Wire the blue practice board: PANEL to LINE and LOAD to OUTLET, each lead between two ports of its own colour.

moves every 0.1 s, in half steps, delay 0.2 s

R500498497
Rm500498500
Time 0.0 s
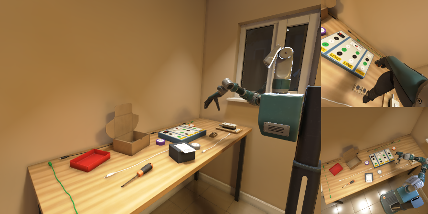C509 R609548563500600499430501571096t515488623i521606624m504606625r487607622l472604602e700529571

Ri498500500m500481499r500489501l500498501
Ri496500500m500456485r500458494l502476507
Ri495500500m502445462r502437467l506446496
R501500496m502459456r503450448l507439468
Ri498500500m502483469r502477457l505462455
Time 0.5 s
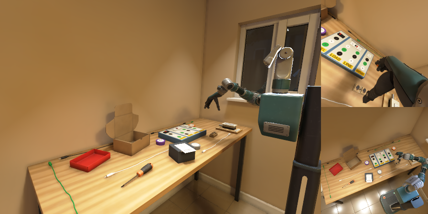C509 R609548563500600499430501571086t515488623i518605624m504572617r487577620l473589608e700529571

Rl501489465
Rm500499494l500500486
Ri500499500m500500496r500501495l500501494
R509512502t500506501i500494501m500500497
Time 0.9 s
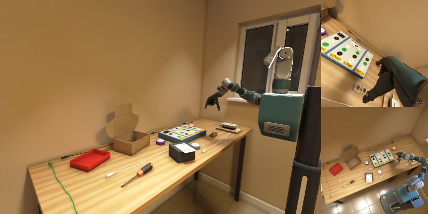C509 R609548562500600499430501571072t515488623i516605624m506544578r490539571l478538564e700529571

R527532508500496500500t500511501i500489501
R539546512500486500500t500512501i500486498
R537544510502474501500t500511499i500486492
R525540506502464501500t500511493i500486484
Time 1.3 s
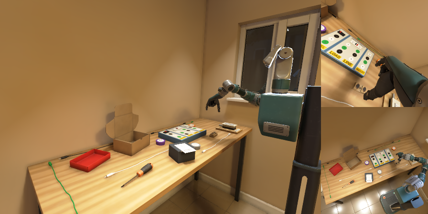C509 R612552564500600499428501570059t515496624i516596625m506544575r490540566l478539560e704530570

R516534502501460498500t500512485i500489485
R512530501500460500500t501511484i501490491
R511528498500460500500t501509489i502490498
R510530497499460502500t501512495i501495500
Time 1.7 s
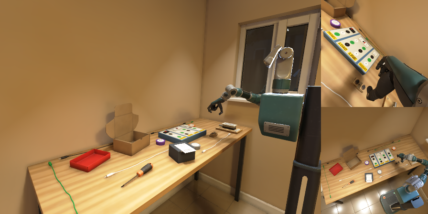C509 R617560566501600499414501550034t516512614i516577609m506544575r490540566l478539560e717533567

R506528495497460500500t501510498i501495500
R503530492497460500500t500504500i500496500
R500530490497460500500
R498530486496460502500t500499500
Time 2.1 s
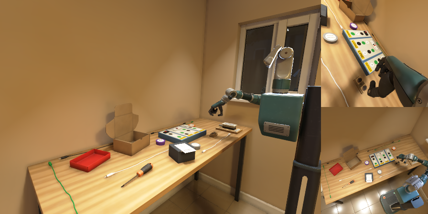C509 R618566565500600498403501525017t517524606i517569608m506544575r490540566l478539560e723534564

R495530484494460501500t500502500
R492532481496460499500t501503500
R488532479496460499500t500501499i500497499m500500499r500500499l501500499
R485530476496460499500t500505498i501494497m500500497r500500497l501500497
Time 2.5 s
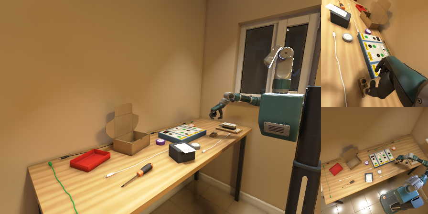C509 R618573563500600495400500497015t517525607i517567608m506544575r490540566l478539560e724536563

R484530475496460499500t500501500i500501500m501500500r501500500l501500500
R482528474494460498500m500500501r500500501l500500501e464518511
R483530472494460498500e462514511
R482528474497460498500i500501500e457518510
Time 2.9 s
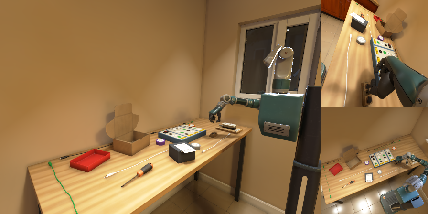C509 R615580558503600491406500466012t517528606i517566607m507544574r490540566l479539559e716541566

R482528471497460498500
R480526473497460498500
R482526471495460496500
R483526472495460496500
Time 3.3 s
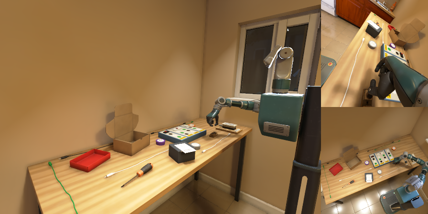C509 R612585554507599490417500444013t517527607i517567608m506544574r490540566l479539560e709544567

R483524472495460496500
R486524475498460496500
R488522476498462496500
R490520477498462496500
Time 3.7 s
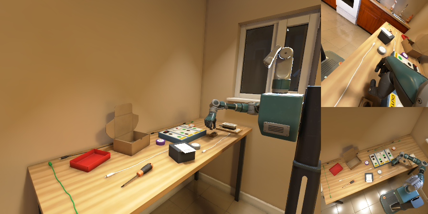C509 R608590549512599489436499423013t517527607i517567608m506544574r490540566l479539560e698549568

R491518478498460496500
R494518481498460496500
R499516484498460496500e454502498
R504514485499460494500
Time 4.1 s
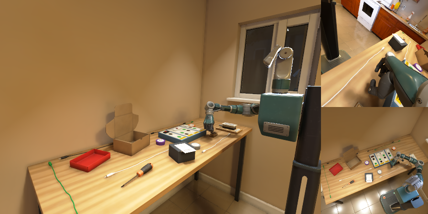C509 R607594545517598492460499409013t517527607i518567608m506544574r490540566l479539560e688552568

R505514486499460494500
R507512488499460494500
R509512492501462496500
R512510494501462496500
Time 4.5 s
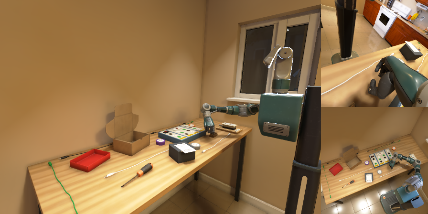C509 R607597542522598496486499401013t517527607i518567608m506544574r490540566l479539560e679552567

R516510495500462493500e474492498
R524510498502470491500e483482502
R536512502502480487500e497472508
R533510502503490490500e507478508
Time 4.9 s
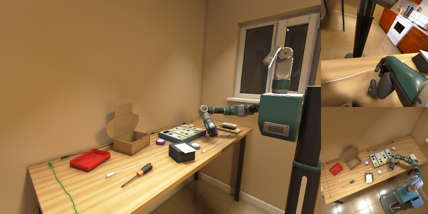C509 R610600542526597503513499401013t517527607i518567608m506544574r490540566l479539560e673553566

R519504502
hold
hold
hold
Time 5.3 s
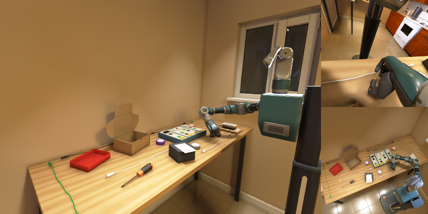C509 R616601543530595506519500402013t517527607i518567608m506544574r490540566l479539560e673549568

hold
hold
R499498494
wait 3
B499501500
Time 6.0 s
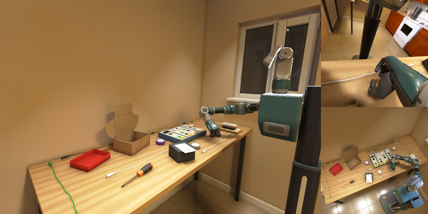C509 R616601543530595506519500402013t517527607i518567608m506544574r490540566l479539560e673549568

B496509501
B489523502
B482539503
B477549504
B476551505
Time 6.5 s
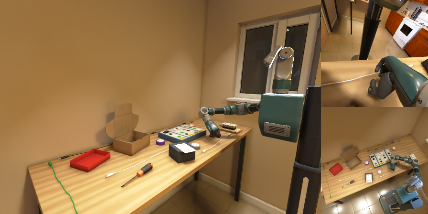C509 R614601538530595505519499402013t517527607i518567608m506544574r490540566l479539560e671549564

R501500498 B478546504
B484534503
B491518501
hold
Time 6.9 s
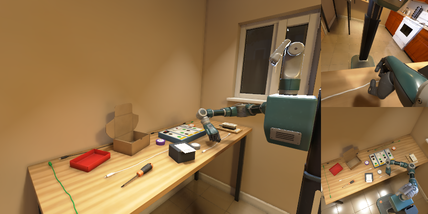C509 R604601515530595507521500402013t517527607i518567608m506544574r490540566l479539560e662549544

hold
hold
hold
hold
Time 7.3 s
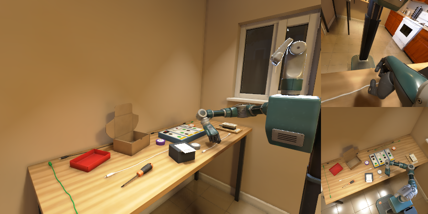C509 R604601514530595506521500402013t517527607i518567608m506544574r490540566l479539560e660549539

hold
hold
hold
R503498500501500498500
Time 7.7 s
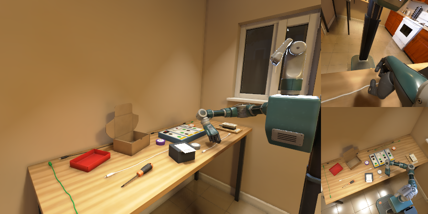C509 R604601513530595506521500402013t517527607i518567608m506544574r490540566l479539560e661549539

R516496509502498491500e498486503
R530494523503494482500e500468507
R551500546504484481500e502452511
R563506565505474484500e503442512
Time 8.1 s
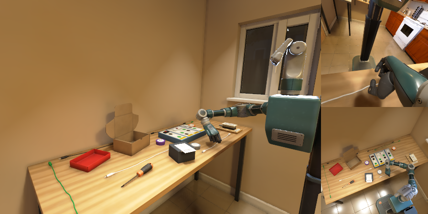C509 R606601515534594507522500402013t517527607i518567608m506544574r490540566l479539560e661548539

R570512580505470486500e512438511
R569516585506472489500e511442508
R568516586506474489500e511448506
R568514589506476489500e512464504
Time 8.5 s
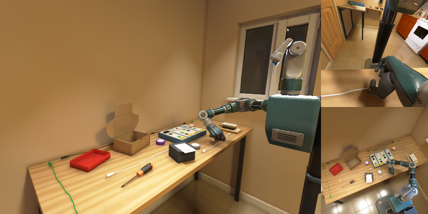C509 R618602529542589517538500407013t517527607i518567608m506544574r490540566l479539560e662537542

R568508589504476491500
R568502589506474492500
R569490587505472494500
R569476585505470496500e544480505
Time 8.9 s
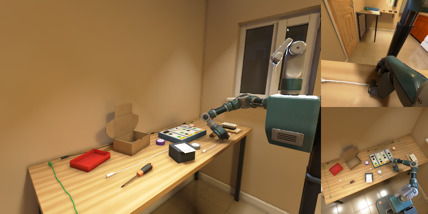C509 R632605548544586527553499415013t517527607i518567608m506544574r490540566l479539560e665529543

R563466575504470498500e546470502
R553466565503472500500
R538490546501482498500
R524514528
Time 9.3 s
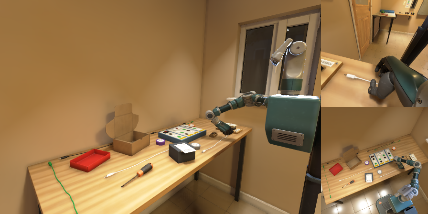C509 R646600566539584537569500428013t517527607i518567608m506544574r490540566l479539560e674525544

R510520510
hold
R501500496
R501498496500498500500
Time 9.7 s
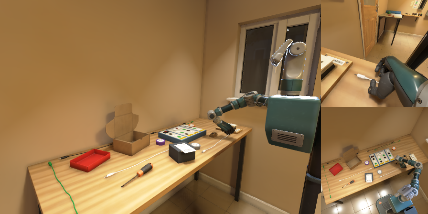C509 R650602572538584539573500431013t517527607i518567608m506544574r490540566l479539560e678525544

hold
hold
R513508512
R528516529
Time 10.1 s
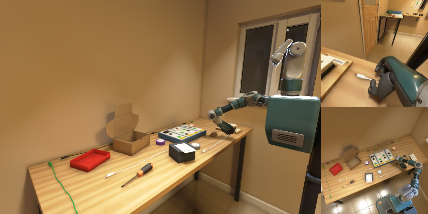C509 R650602571537584540573500432013t517527607i518567608m506544574r490540566l479539560e678525544

R538526539500502500500
R537530538
R528532526
R516528515t500503500i500497500
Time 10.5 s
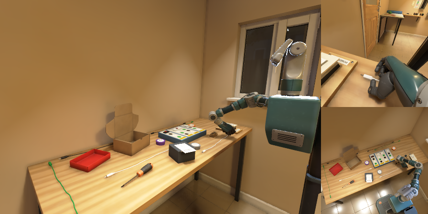C509 R655606578537584539573499431013t517527607i518567608m506544574r490540566l479539560e680527544

R505522504t500503499i500498499
R501516498t501508497i501493497m500500498r500500498l500500498e487504500
Rt501514494i502488494m500500497r500500497l501500497e493504500
R501512498t501517492i503485492m500500497r500500497
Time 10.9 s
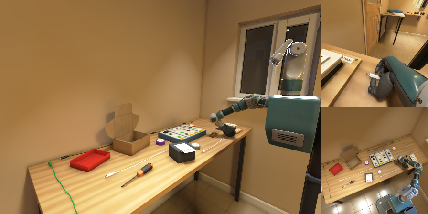C509 R658610581537584539573500431010t518529606i518565607m506544573r490540566l479539560e680530544

Rt501513495i502489496m500500497r500500497l501501497
Rt500508497i501493498m500500497
Rt500504499i500496500m500500497r500500497l500500498
Rt499500501i500499501m500500497l500500498
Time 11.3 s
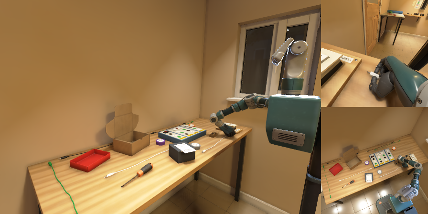C509 R658611580537585538573499432000t519536604i519560605m506544569r490540563l479540556e679530543

Rt500504499i501495499m500500497r500500497l500500498
Rt501510496i502489496m500500497l500501498
Rt502515493i503485493m500501498r500501497l500501498
Rt501515492m500501498l500501498
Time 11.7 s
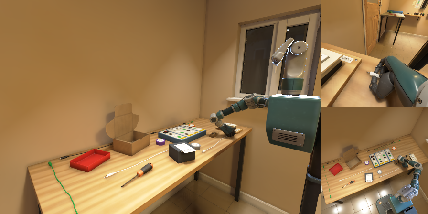C509 R658611581537585538573499432000t518536604i519560606m506544566r490540560l478540554e679530543

R501504498r500501498l500501498
R501492498r500501498
R501476498t502515492i503485492
R500458497
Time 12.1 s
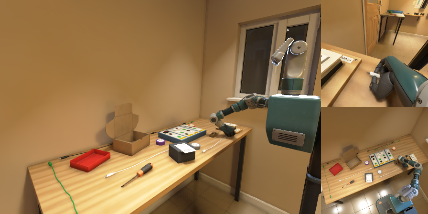C509 R658611581537584539573499432000t518537604i518559606m506545563r490541558l478542552e679530543

R499456494t502512494i503488493m500500499r500501499
Rt501507497i501492496m500501499l500501499
Rt501506497i499494496r500501499
Rl501500500
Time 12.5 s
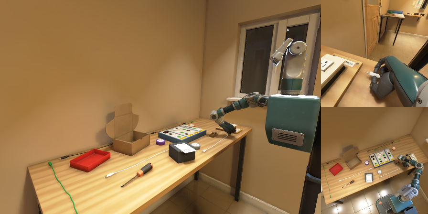C509 R658604581537584539573500432000t518537605i522559607m506545563r490542556l478542551e682527544

R500498497i500494497
hold
hold
hold
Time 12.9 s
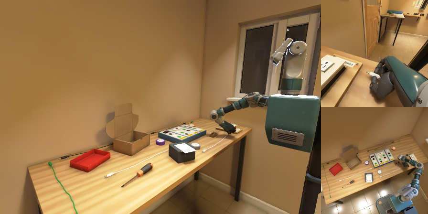C509 R658604581537584539573500431001t518537605i518559607m506546562r490543556l478542551e682526543

R501496498t501507497i501493497
hold
hold
hold
hold
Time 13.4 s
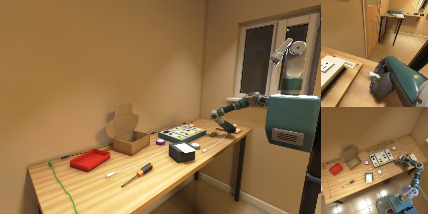C509 R658604581537584539573500431001t518537605i518559607m506546562r490543556l478542551e682526543

R495494474500502500500
R491492448498504503500
R488496436493514510500
R488502443486524515500
R486502455483530520500t501508496i501492496
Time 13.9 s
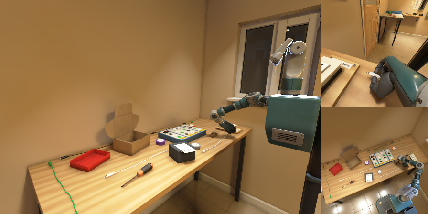C509 R658603576537585538572500431001t518537605i518559607m506546562r490543556l478542551e684526543

R487498468483530522500t502510495i502490495
R488494476485530524500t501507497i501493497e521496498
R488488483485530524500i501493496
R484480491488530523500
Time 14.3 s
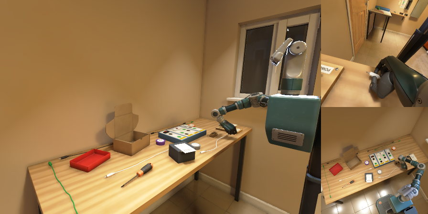C509 R655603567532592523558500419001t518537605i518559607m506546562r490543556l478542551e688527543

R484474498488530523500
R484466508489530524500
R484458518491530526500
R480450527492528527500
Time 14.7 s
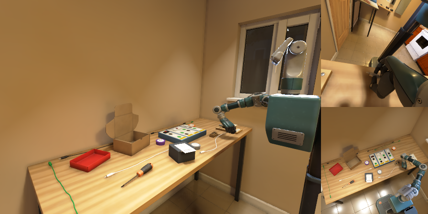C509 R651600564518598507538500407001t518536605i518559607m506546562r490543556l478542551e694526542

R479444534495528526500
R476440539495530526500
R475438544497530528500
R473436550498530526500t501508496i501492496e487488500
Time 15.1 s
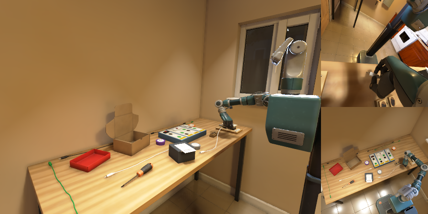C509 R647591569502600500521500402001t518536605i518559607m506546562r490543556l478542551e696525541

R470434550500530527500e479482504
R467434550502530527500e480486503
R466438549502530527500t502510495i502490495e479492502
R464442545504530525500t502508496i502492496
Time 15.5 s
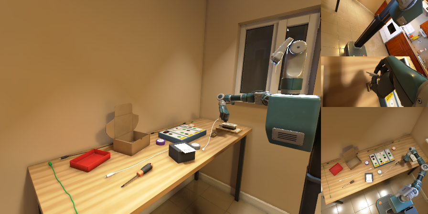C509 R640578580484599499499499400001t518537605i518559607m506546562r490543556l478542551e694522542

R460448543505530526500
R457452538508530526500t501508496i501493496
R454460531508530526500i501492495
R450470523511530526500t501510495i501490494
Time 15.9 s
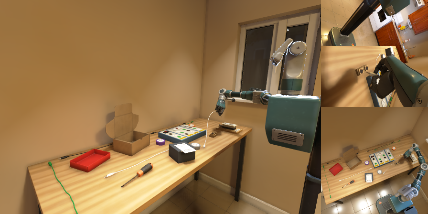C509 R632567590467594507479499402001t518536605i519559608m506546562r490543556l478542551e691520542

R448480513512530524500t501508496i501492496
R445490504514530525500t501510495i502490495
R441500495514530525500t502512493i503489493e542508491
R440512487515530524500t502514492i503487492
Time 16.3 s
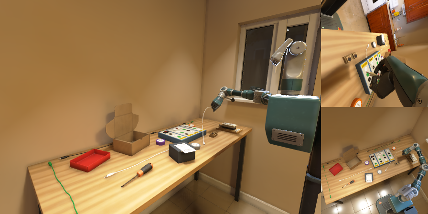C509 R622560596454586521459500409001t518536605i518559608m506546562r490543556l478542551e694521542

R438520479518530523500t502516491i502485491
R437530470519528522500t502517490i501484489
R434540465519528522500
R428554456517524518500
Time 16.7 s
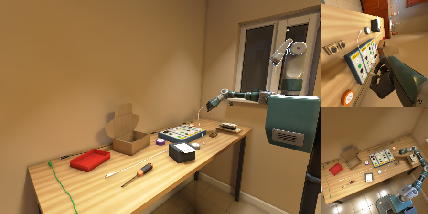C509 R609561596447575539441500419000t518537605i519559608m506546562r490543556l478542551e703523539

R426568449512518514500
R433576452508510509500e476520509
R447576460
R467566470
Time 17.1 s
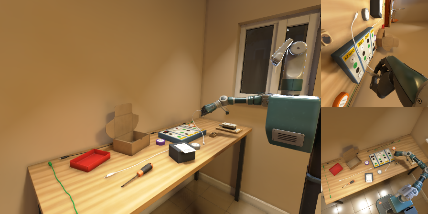C509 R595571589446564555428500431000t518537605i519559608m506546562r490543556l478542551e706527538

R481554478t503515492i503485491
R494530488t502510495i502489494
R498510493t502507497i502493496r500501499
hold
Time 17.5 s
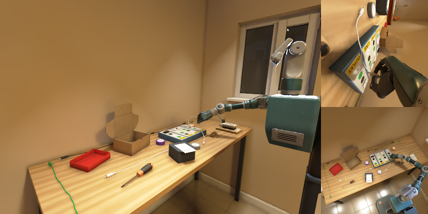C509 R587585584447562557427500432000t518537605i518559608m506546562r490543556l478542551e701531540

hold
Rt501507496
hold
hold
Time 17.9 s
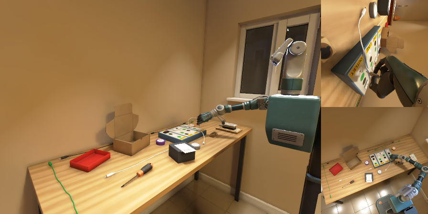C509 R587587583446562557427500432000t518537606i519559608m506546562r490544555l478542551e701532540

R501502496508500509500
R501506496517500518500
R502512497520500523500t501508496i500492495r500500501
R504510498520500523500i500493496
R502512497515500516500t501507496
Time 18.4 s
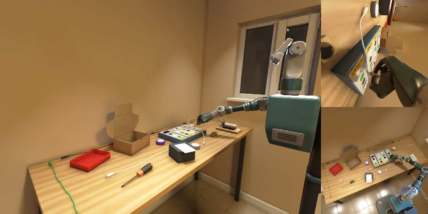C509 R587587583443556560427499432001t518537606i519559608m506546562r490544555l478542551e703535539

R501512498511500508500e507546488
R498510499e502534491
R500512497
R500510497
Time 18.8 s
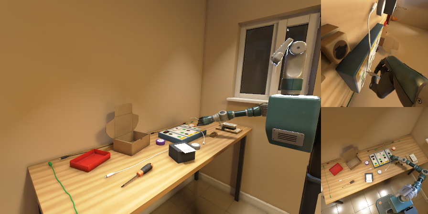C509 R587589583437542565427497432001t518537606i518559608m506546562r490543556l478542551e706545536

R501512496
hold
hold
R498500496
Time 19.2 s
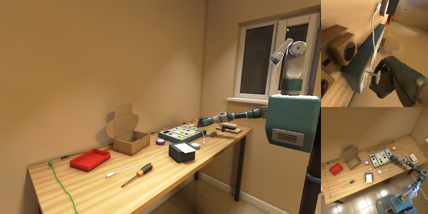C509 R587592583437542566427498432001t518537605i518559607m506546562r490543556l478542551e706549535

hold
hold
R502504497497500498500
R505508496495500496500t502512494i502489494m500499501e498506499
